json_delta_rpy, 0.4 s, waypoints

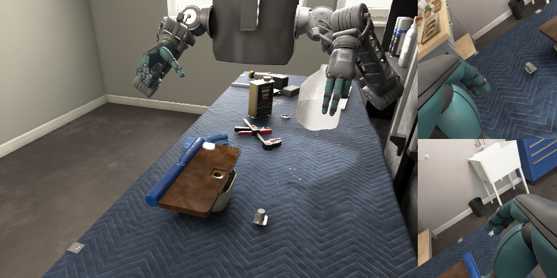R 522 -147 311, 55 63 -55, 74 -67 -2, 83, tips 15 -3 124, 24 93 126, 6 97 125, -10 40 66. L 461 300 260, 0 -4 -100, -100 -1 0, 83, tips 15 3 124, 24 -93 126, 6 -97 125, -10 -40 66. Camera 1249 249 530, -84 -30 -46, -34 94 -1

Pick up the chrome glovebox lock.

{"right": {"position": {"x": 2.0, "y": 53.8, "z": 0.0}, "rotation": {"roll": -2.3, "pitch": -14.5, "yaw": 6.1}, "grip": 0.58, "thumb": {"thumb_x": -0.1, "thumb_y": 12.6, "thumb_z": 0.2}, "index": {"index_x": 0.0, "index_y": -10.2, "index_z": -0.3}, "middle": {"middle_x": 0.0, "middle_y": -17.6, "middle_z": 0.0}, "ring": {"ring_x": -0.1, "ring_y": -0.1, "ring_z": -0.6}}, "left": {"position": {"x": 57.2, "y": -11.4, "z": -50.0}, "rotation": {"roll": -15.8, "pitch": -1.0, "yaw": 3.2}, "grip": 0.57, "thumb": {"thumb_x": -0.1, "thumb_y": -13.1, "thumb_z": 0.2}, "index": {"index_x": 0.0, "index_y": 10.2, "index_z": -0.3}, "middle": {"middle_x": 0.0, "middle_y": 17.6, "middle_z": 0.0}, "ring": {"ring_x": 0.0, "ring_y": 0.0, "ring_z": -0.1}}}
